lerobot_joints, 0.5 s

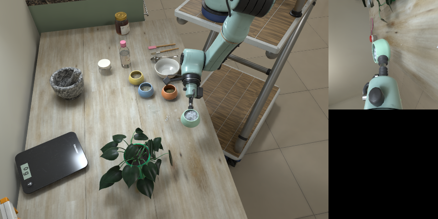R joints -34 69 -13 136 -6 -94 -100, 725 74 106, 79 48 -37, -13 -47 -87, 0. Camera 1301 358 895, -52 -36 -78, -56 83 0
{"j1.pos": -33.7, "j2.pos": 69.0, "j3.pos": -12.7, "j4.pos": 136.3, "j5.pos": -6.2, "j6.pos": -93.6, "j7.pos": -100.1, "grip.pos": 0}

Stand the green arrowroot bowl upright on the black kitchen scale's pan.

{"j1.pos": -24.5, "j2.pos": 65.5, "j3.pos": -22.7, "j4.pos": 138.5, "j5.pos": -16.1, "j6.pos": -94.2, "j7.pos": -95.0, "grip.pos": 0}
